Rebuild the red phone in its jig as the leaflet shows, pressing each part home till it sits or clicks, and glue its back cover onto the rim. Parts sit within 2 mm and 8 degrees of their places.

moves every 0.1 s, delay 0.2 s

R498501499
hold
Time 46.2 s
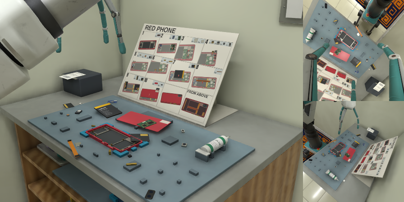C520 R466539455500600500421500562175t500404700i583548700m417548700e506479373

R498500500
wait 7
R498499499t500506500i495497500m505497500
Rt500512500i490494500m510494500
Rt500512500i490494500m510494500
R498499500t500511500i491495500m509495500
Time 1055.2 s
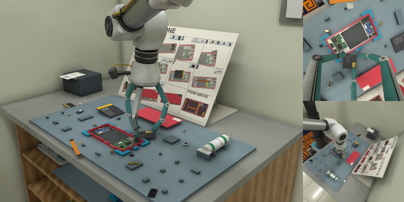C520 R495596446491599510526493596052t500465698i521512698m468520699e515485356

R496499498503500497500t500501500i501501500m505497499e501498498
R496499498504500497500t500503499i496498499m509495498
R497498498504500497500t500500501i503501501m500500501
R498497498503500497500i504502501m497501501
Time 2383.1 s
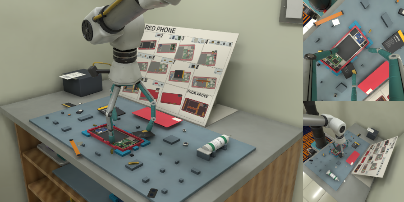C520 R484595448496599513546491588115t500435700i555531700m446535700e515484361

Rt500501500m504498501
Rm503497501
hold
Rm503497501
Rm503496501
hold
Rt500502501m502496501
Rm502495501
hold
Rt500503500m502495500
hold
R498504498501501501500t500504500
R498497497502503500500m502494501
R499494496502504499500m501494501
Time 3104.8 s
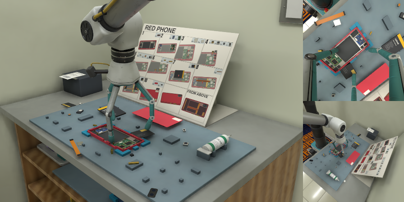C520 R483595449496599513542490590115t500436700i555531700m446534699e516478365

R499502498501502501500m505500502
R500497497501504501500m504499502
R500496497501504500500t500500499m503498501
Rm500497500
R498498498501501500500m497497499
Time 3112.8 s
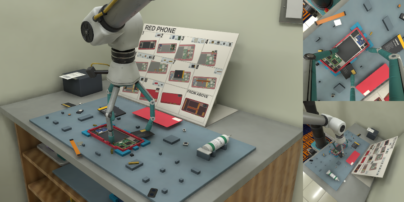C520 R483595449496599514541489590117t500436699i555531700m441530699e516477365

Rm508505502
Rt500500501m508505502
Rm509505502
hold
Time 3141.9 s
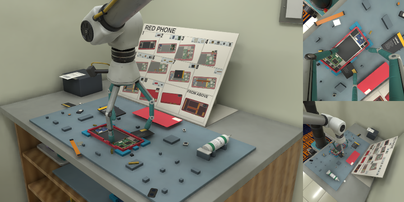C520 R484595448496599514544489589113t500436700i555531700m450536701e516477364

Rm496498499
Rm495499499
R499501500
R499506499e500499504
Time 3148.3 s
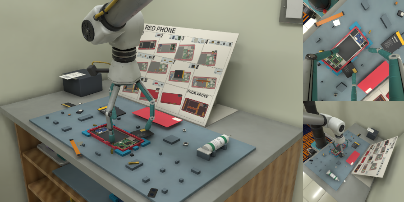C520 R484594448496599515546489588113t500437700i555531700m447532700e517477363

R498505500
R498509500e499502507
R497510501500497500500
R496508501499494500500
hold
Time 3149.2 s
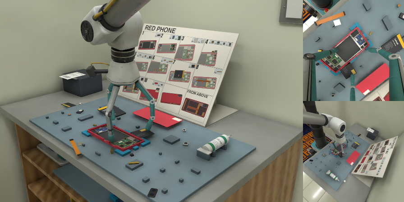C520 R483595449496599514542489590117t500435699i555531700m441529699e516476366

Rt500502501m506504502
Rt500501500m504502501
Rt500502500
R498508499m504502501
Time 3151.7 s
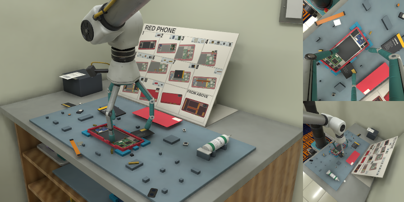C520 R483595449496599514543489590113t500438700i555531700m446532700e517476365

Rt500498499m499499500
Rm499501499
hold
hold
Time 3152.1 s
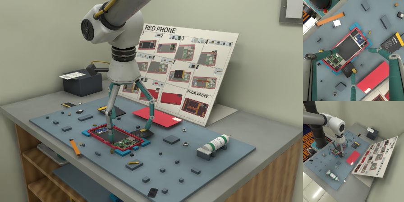C520 R483594448496599514544489589114t500437700i555531700m445531701e517476364

hold
R498506499
R498510499
R497512500500497500500
R496508501500495501500
R496508501500494501500
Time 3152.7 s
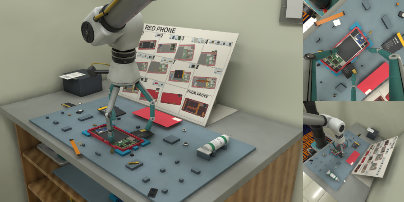C520 R483595448496599515544489589115t500436699i555531700m445532699e517477364

Rt500500501
R498509500
Rm505503502
Rm506504502
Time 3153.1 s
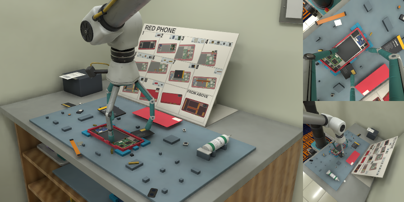C520 R483595449496599514540489591117t500435699i555531700m441529698e516477365

hold
Rm505503502
Rt500502501m505503502
hold
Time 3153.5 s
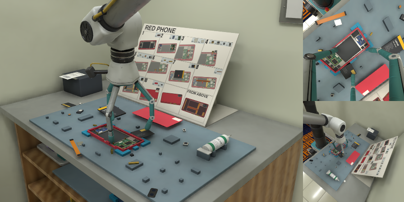C520 R483595449496599513540489591116t500435699i555531700m443531699e516477366

Rm506504502
Rt500502500
hold
hold
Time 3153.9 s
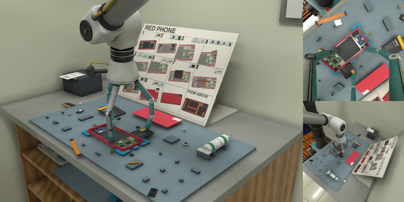C520 R483595449497599513540489591116t500435700i555531700m444533699e516477366

hold
Rt500502501m503500502
hold
Rm502499502
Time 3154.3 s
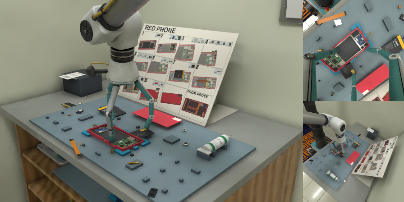C520 R483595449496599513540489591115t500436699i555531700m446534699e516477366

R498509498501500502500
R499504498501503502500m501499501
R500499497502505502500m501498501
R500498497502505502500t500502500m500497500
Rt500502500m498496500
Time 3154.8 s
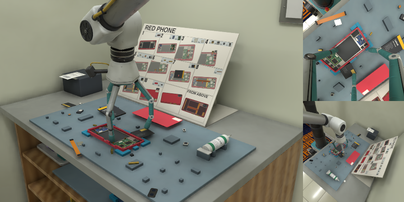C520 R483595449497599513540489591115t500436700i555531700m447534700e516477366

Rt500500499m498499500
Rt500498500m498500499
Rt500498500m498501499
hold
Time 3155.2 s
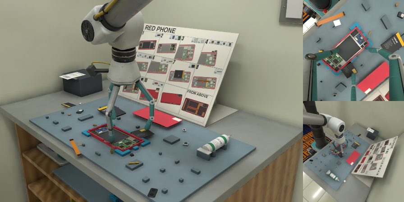C520 R483594448496599515544489589112t500438700i555531700m446531700e517477363

R499503499
R499507499
R498510500499499500500e499501509
R496509501499496500500
R495509501499494500500
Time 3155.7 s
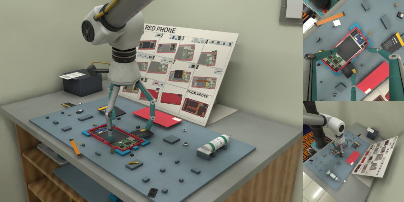C520 R484595448495599515545489589115t500436700i555531700m444532699e517477363

R496509501m501501501
hold
Rm505503502
R498507499501499502500
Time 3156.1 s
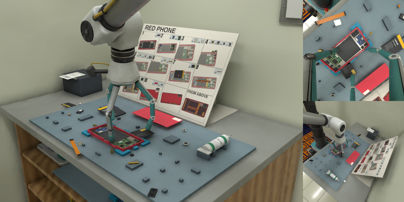C520 R483595449496599514541489591117t500435699i555531700m441530698e516476366

R498508499m504502502
Rm505502502
Rt500502501
Rm506503502
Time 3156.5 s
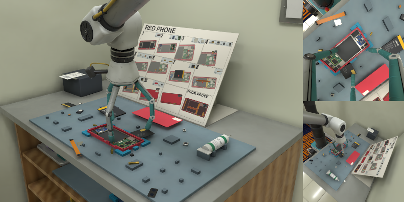C520 R483595449496599513540489591117t500435699i555531700m442531699e516476366

hold
Rt500502500
Rt500502500
hold
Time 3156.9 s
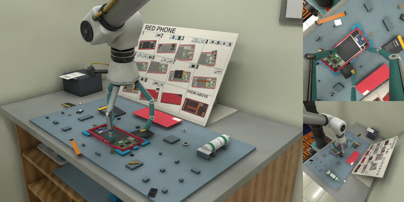C520 R483595449496599513540489591116t500435700i555531700m444532699e516476366

Rm503500501
Rt500502501m502500501
hold
Rm501500501
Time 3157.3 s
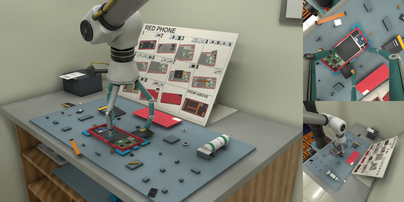C520 R483595449496599513540489591115t500435699i555531700m445533699e516476366

Rt500502501
R499507497501501502500m500499501
R500501496501504502500
R500498496502506501500t500502500
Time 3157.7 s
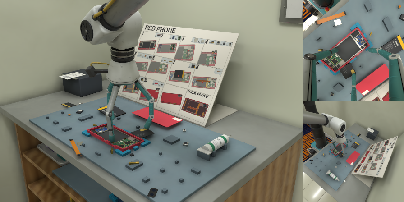C520 R483595449496599513540489591115t500435700i555531700m446533699e516476366

R500498497m498497501
hold
Rt500499500m499499500
Rt500498500
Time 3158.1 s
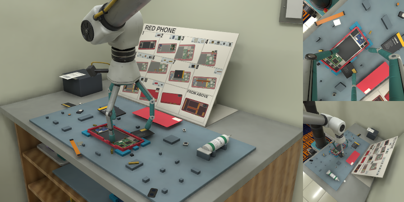C520 R484594448496599514544489589113t500438700i555531700m446532700e517476364

Rm500501499
R498501499
R498505499
R498509499
R497510500499497501500
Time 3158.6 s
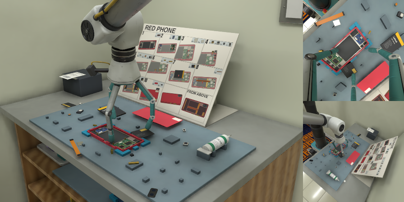C520 R484594448496599515545488589115t500436700i555531700m445532699e517476364

R496508501499494501500
R496509501m500500501
R497509500500496501500
hold
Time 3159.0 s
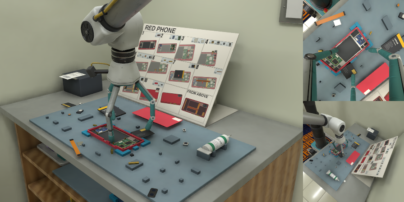C520 R483595449496599514542489590116t500436700i555531700m442531698e517477365

R498510499m504503502
Rm504502502
hold
Rm504502502
Rt500501500
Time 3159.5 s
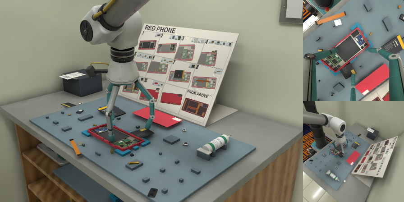C520 R483595449496599513540489591116t500436699i555531700m443532699e516477366

Rm504501502
hold
hold
Rt500501501m504501501
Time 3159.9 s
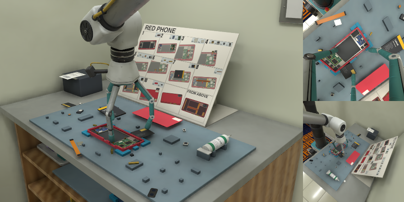C520 R483595449496599513540489591116t500435699i555531700m444532699e516477366

Rm504501501
Rm504500501
Rt500502501
hold
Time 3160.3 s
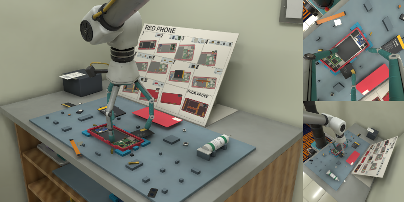C520 R483595449497599513540489591116t500435699i555531700m444533699e516477366

hold
R498509498
R499504497501502502500m503499501
R500499496501505502500
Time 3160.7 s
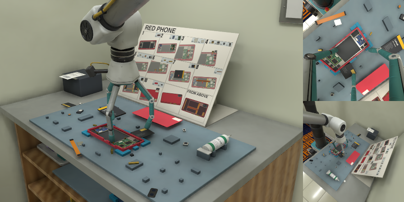C520 R483595449496599513540489591115t500435700i555531700m445533699e516477366

R500498497t500502500m502498501
R499498497501503501500m500496501
Rt500499500
Rt500498500m498498500
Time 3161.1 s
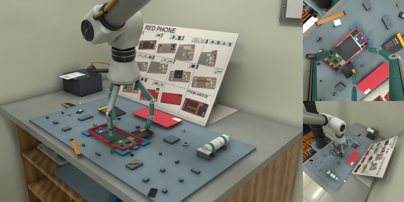C520 R484595448496599513544490589113t500437700i555531700m448533700e517477364

hold
Rm497499500
R498502500m498500499
R498506500m497500499
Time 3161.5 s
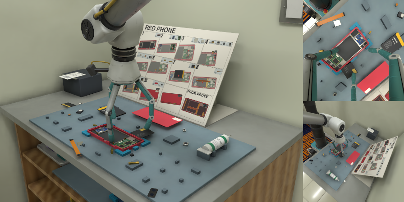C520 R483594448496599514544489589113t500436700i555531700m447531701e517476364

R498510500
R497510501500497501500m498501500e499501507
R496511501500494501500e499500509
hold
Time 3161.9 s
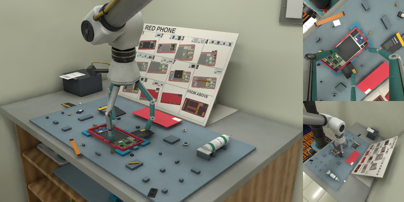C520 R483595448496599514544489589114t500435700i555531700m445530699e517477364

Rm500503501
R498510499t500501500
Rm503505501
hold
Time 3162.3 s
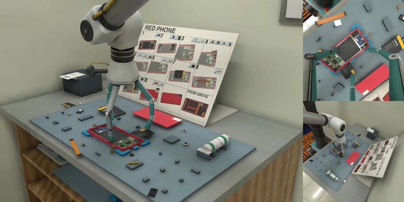C520 R483595449496599513540489591116t500435699i555531700m442529698e516476366

Rm503505502
Rm504504502
hold
Rm504504502
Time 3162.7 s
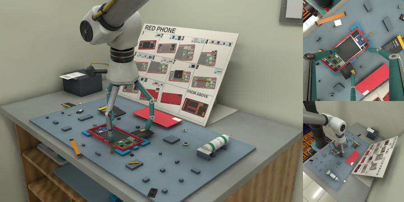C520 R483595449496599513540489591116t500436699i555531700m442531698e516476366

Rt500501501
Rm504503502
hold
hold
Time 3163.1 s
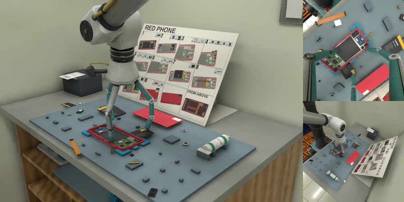C520 R483595449496599513540489591116t500436699i555531700m444533699e516476366

Rm503501501
Rm503501501
Rm503500501
Rm503499501
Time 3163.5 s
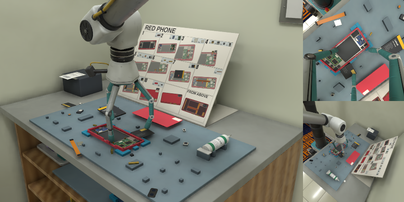C520 R483595449496599513540489591116t500436699i555531700m445534700e516476366

R499508498
R500503498501502502500
R501498497502505501500m502498502
R500497497502505501500
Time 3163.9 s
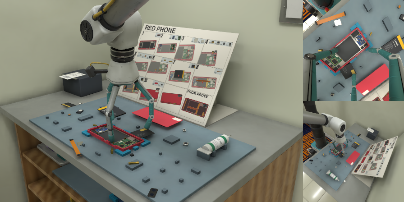C520 R483595449496599513540489591116t500435699i555531700m445534699e516476366

Rm499497501
Rm499498500
Rt500499500m498498499
hold
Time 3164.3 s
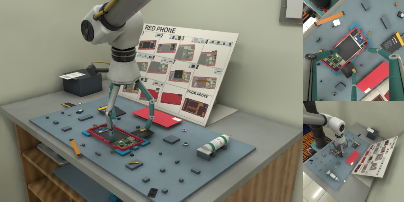C520 R484594448496599515544488589113t500437700i555531700m447533701e517476364

hold
Rm499500499
Rm499500499
R498501499
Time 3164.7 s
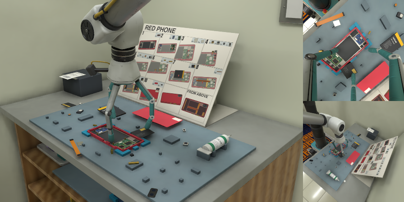C520 R483594448496599515545488589114t500436700i555531700m446531700e517476364

Rm499501500
R498501499m500501500
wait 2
R499506499
R499510499499500500500
R497511500499497500500
